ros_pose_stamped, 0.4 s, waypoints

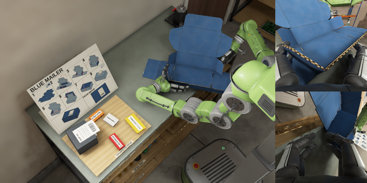R 463 -170 35, -11 76 -64, -1 64 77, 24, tips 18 -21 146, 18 19 146, -18 20 146, -18 -21 147. L 506 118 38, 7 -98 -17, -100 -7 -5, 126, tips 19 91 136, 18 -88 138, -18 -87 138, -18 87 138. Base. Camera -193 823 1338, 47 -29 -83, -53 -85 0
right_pose: {position: {x: 0.4628, y: -0.1704, z: 0.0354}, orientation: {x: 0.030, y: -0.905, z: -0.421, w: 0.048}}
right_gripper: {position: 0.0238}
right_thumb: {thumb_x: 0.0183, thumb_y: -0.0208, thumb_z: 0.1463}
right_index: {index_x: 0.0184, index_y: 0.0189, index_z: 0.1460}
right_middle: {middle_x: -0.0184, middle_y: 0.0204, middle_z: 0.1459}
right_ring: {ring_x: -0.0184, ring_y: -0.0210, ring_z: 0.1468}
left_pose: {position: {x: 0.5058, y: 0.1178, z: 0.0383}, orientation: {x: 0.548, y: -0.535, z: 0.482, w: 0.425}}
left_gripper: {position: 0.1261}
left_thumb: {thumb_x: 0.0189, thumb_y: 0.0906, thumb_z: 0.1358}
left_index: {index_x: 0.0184, index_y: -0.0877, index_z: 0.1382}
left_middle: {middle_x: -0.0184, middle_y: -0.0874, middle_z: 0.1384}
left_ring: {ring_x: -0.0184, ring_y: 0.0871, ring_z: 0.1385}
base: {forward: 0.0000, left: 0.0000, turn_left: 0.000}

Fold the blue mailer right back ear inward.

right_pose: {position: {x: 0.4921, y: -0.1216, z: 0.0339}, orientation: {x: 0.029, y: -0.905, z: -0.421, w: 0.044}}
right_gripper: {position: 0.0259}
right_thumb: {thumb_x: 0.0183, thumb_y: -0.0203, thumb_z: 0.1463}
right_index: {index_x: 0.0184, index_y: 0.0209, index_z: 0.1464}
right_middle: {middle_x: -0.0184, middle_y: 0.0214, middle_z: 0.1469}
right_ring: {ring_x: -0.0184, ring_y: -0.0210, ring_z: 0.1469}
left_pose: {position: {x: 0.5049, y: 0.1175, z: 0.0385}, orientation: {x: 0.548, y: -0.535, z: 0.483, w: 0.425}}
left_thumb: {thumb_x: 0.0179, thumb_y: 0.0868, thumb_z: 0.1380}
left_index: {index_x: 0.0184, index_y: -0.0874, index_z: 0.1382}
left_middle: {middle_x: -0.0184, middle_y: -0.0868, middle_z: 0.1390}
left_ring: {ring_x: -0.0184, ring_y: 0.0868, ring_z: 0.1391}
